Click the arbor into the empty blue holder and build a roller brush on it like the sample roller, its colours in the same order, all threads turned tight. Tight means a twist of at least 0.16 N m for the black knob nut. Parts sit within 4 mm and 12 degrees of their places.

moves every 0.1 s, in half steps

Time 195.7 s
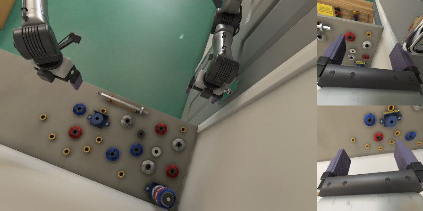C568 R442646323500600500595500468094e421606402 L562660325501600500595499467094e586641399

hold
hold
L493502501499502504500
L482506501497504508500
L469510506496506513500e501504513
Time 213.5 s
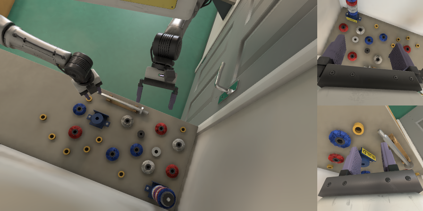C568 R454694333508599490578500562043e377624361 L515641304486554417401500517094e555620417

R575490487486468486500
R576500486487468484500
R578508484487468484500
R576512486489468483500
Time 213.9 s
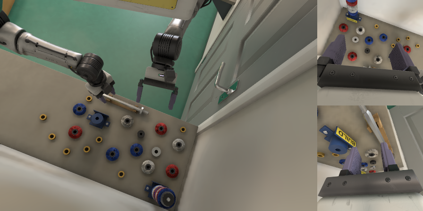C568 R472693330524595482559500581043e384630357 L515641304486554417401500517094e555620417

R575514487490470482500
R571516489490470482500
R564516490492472483500e533514465
R548512494494480489500e524508467
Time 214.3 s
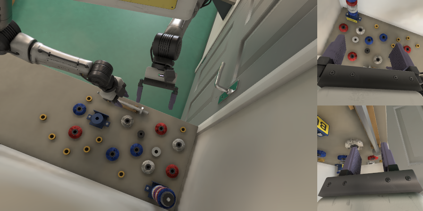C568 R487696327540590482540500592043e392634351 L515641304486554417401500517094e555620417

R530508496497488492500e516504479
R514504497499494496500e507502493
hold
hold
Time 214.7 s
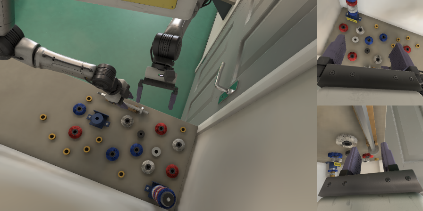C568 R492697326544588483535500594043e394634348 L515641304486554417401500517094e555619417

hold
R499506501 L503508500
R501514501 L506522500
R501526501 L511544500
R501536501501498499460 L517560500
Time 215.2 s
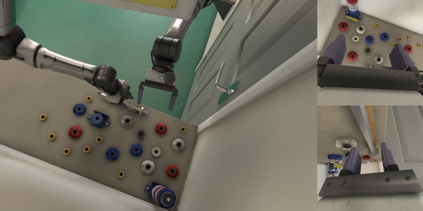C568 R492700327544588483535500594043e395635348 L516646304486554417401500517094e557620417

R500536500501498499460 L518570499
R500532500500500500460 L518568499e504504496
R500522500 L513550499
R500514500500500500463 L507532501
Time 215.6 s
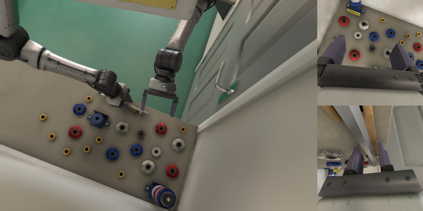C568 R492707327544588484534500594028e397636349 L520660304486554417401500517094e558620416

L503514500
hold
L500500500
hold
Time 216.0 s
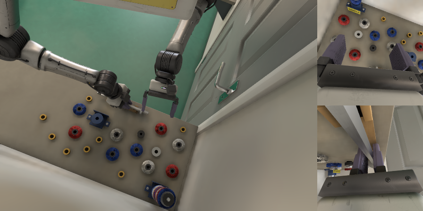C568 R492708327544588484534500594015e397636349 L520661304486554417401500517094e559621416

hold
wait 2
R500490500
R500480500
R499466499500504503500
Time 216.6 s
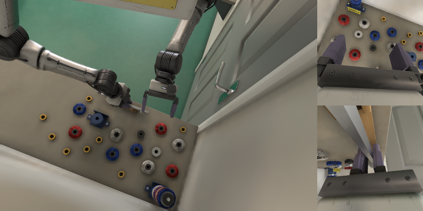C568 R492705327544588484534500594015e396636349 L520661304486554417401500517094e559621416

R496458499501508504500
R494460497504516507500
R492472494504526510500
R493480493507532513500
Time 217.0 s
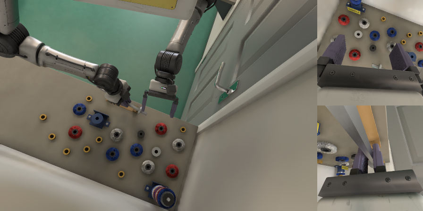C568 R490698326536591481548500588015e396636351 L520661304486554417401500517094e559621416

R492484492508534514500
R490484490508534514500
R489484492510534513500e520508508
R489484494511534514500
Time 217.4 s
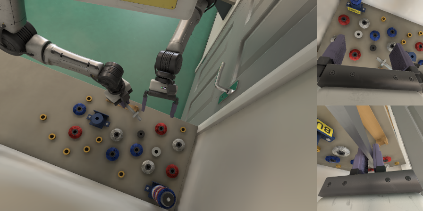C568 R488695324521596481568500573015e400638355 L520661304486554417401500517094e559621416

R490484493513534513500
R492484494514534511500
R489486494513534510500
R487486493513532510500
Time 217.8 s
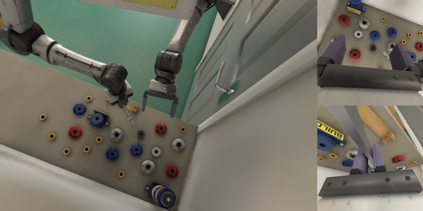C568 R486692323509599487584500554015e405640358 L520661304486554417401500517094e559620416

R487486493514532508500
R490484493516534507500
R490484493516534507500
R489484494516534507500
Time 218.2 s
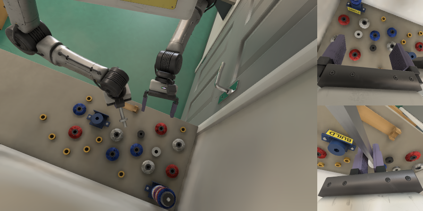C568 R483689321501600497595500531015e409641359 L520661304486554417401500517094e559620416

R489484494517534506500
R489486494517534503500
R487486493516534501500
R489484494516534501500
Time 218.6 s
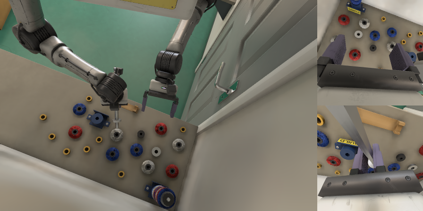C568 R481687320500600508600500509015e413642362 L520661304486554417401500517094e559620416

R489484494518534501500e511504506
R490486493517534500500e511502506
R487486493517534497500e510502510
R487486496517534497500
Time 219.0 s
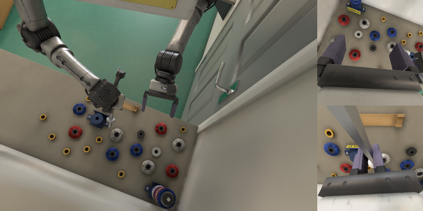C568 R478684319505597522598500481015e416643364 L520661304486554417401500517094e559620416

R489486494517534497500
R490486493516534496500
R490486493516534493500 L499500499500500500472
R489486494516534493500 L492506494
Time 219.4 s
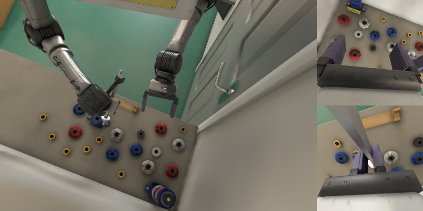C568 R476681318515594531590500456015e418643367 L520662304486554417401500517094e559621416

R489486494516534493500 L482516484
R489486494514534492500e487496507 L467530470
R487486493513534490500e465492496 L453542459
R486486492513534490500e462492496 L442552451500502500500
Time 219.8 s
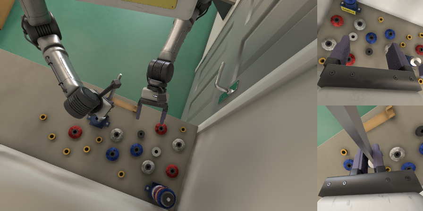C568 R474678317530589535576500435015e416643369 L512669297486554417401500517074e552625410

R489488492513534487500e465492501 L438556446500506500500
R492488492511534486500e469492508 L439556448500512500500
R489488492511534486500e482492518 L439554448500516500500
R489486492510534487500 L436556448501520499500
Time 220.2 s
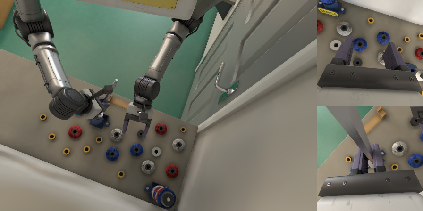C568 R471676315547582533558500418015e410641371 L499681286479554419403500525066e545634396

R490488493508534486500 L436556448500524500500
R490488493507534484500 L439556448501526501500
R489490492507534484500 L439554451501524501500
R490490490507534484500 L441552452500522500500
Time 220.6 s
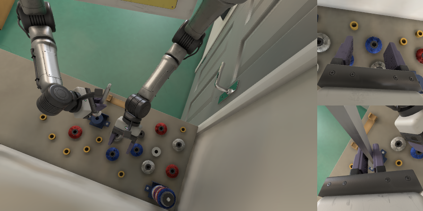C568 R469674313563574523535500406015e412640378 L486692275465554424409500542066e547642376

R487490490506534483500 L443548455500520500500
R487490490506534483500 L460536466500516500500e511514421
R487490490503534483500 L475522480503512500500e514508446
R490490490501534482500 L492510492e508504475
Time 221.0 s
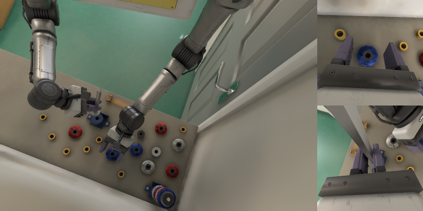C568 R467672311576565508511500401015e414639386 L478699268457555428414500551066e547645361

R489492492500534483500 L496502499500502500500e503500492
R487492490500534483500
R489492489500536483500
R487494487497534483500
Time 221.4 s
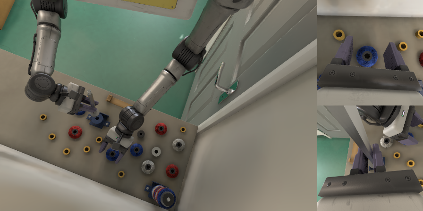C568 R464670309583554487485500401015e420637395 L478699268457554428414500551066e547645360

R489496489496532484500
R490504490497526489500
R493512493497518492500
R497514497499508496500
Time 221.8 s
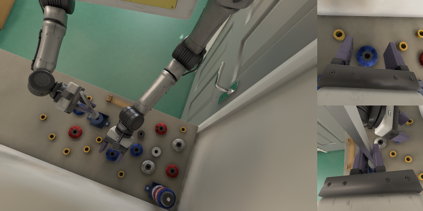C568 R462672307584547472469499405015e426636400 L478699268457554428414500551066e548645360

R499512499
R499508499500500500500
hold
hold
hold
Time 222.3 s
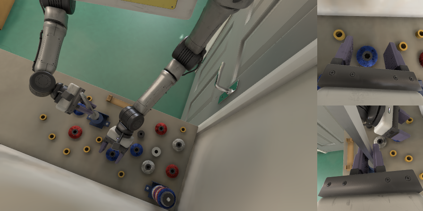C568 R462673307584547472468500405015e426636400 L478699268457554428414500551066e548645360

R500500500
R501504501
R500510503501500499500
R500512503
